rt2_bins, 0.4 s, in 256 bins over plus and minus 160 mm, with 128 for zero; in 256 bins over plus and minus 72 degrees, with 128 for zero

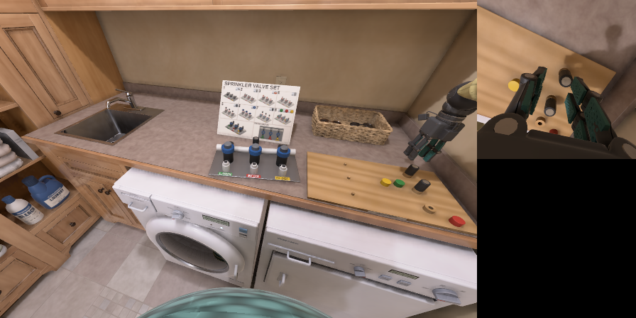R 739 -650 127, -1 1 -100, -6 -100 -1, 43. Base. Camera 135 6 558, 76 7 -65, 10 -100 0

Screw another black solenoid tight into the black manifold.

0 125 114 109 128 128 135 157 128 128 128
